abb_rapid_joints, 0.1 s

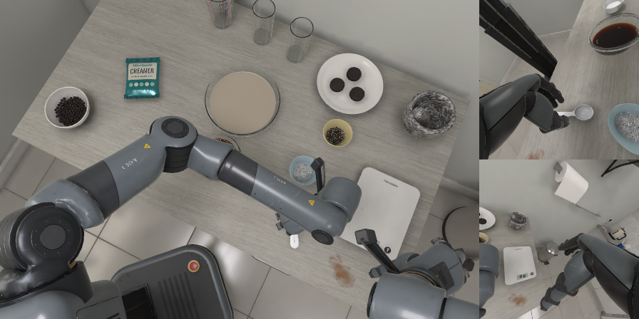R joints 92 45 -67 84 -113 80 -121, 618 3 406, 0 0 -100, 100 0 0, 96, tips 17 -13 122, 29 106 123, 6 107 125, -18 107 121. L joints 44 37 -52 88 77 -103 -121, 517 154 99, 22 4 -97, 97 11 23, 28, tips 17 -24 124, 26 -69 124, 6 -69 125, -13 -40 67. Torso joints 718. Camera 364 108 1053, 6 23 -97, 95 -32 -1
T_ROB_R: MoveAbsJ [91.5,45.1,-66.7,84.2,-113.2,80.0,-120.8], vmax, fine, tool0;
T_ROB_R: g_MoveTo 96.0;
T_ROB_R: Set_thumb [16.8,-12.7,121.9];
T_ROB_R: Set_index [29.1,106.0,123.5];
T_ROB_R: Set_middle [5.6,107.0,124.6];
T_ROB_R: Set_ring [-18.0,106.8,121.1];
T_ROB_L: MoveAbsJ [44.4,37.0,-51.9,88.5,77.2,-103.1,-120.9], vmax, fine, tool0;
T_ROB_L: g_MoveTo 28.2;
T_ROB_L: Set_thumb [17.2,-24.4,124.0];
T_ROB_L: Set_index [25.6,-69.3,124.4];
T_ROB_L: Set_middle [5.6,-68.9,124.7];
T_ROB_L: Set_ring [-13.1,-40.3,66.9];
Set_torso [717.5];

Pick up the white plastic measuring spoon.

T_ROB_L: MoveAbsJ [45.9,35.1,-55.8,86.3,74.6,-102.7,-128.9], vmax, fine, tool0;
T_ROB_L: Set_thumb [17.1,-24.9,123.7];
T_ROB_L: Set_index [25.3,-69.2,125.1];
T_ROB_L: Set_middle [5.6,-69.1,124.7];
T_ROB_L: Set_ring [-13.1,-40.3,67.0];
